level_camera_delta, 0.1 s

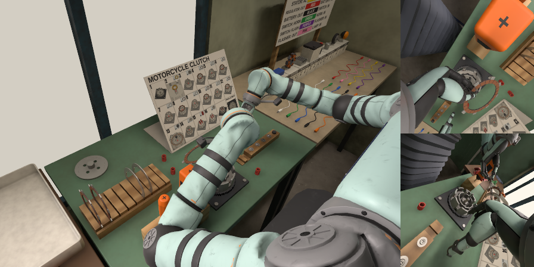R 180 593 700, 0 100 0, -65 0 -76, 58, tips 13 -9 104, 13 87 105, 5 36 63. L 56 532 526, -48 52 71, -42 -84 33, 0, tips 13 -34 104, 20 -46 105, 5 -44 105. Base. Camera 709, 4 65 76, 100 -6 0

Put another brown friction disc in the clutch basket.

R500500500500500500499t500500500i500500500m500500500 L531519503504521514500t500485494i499507497m499509495
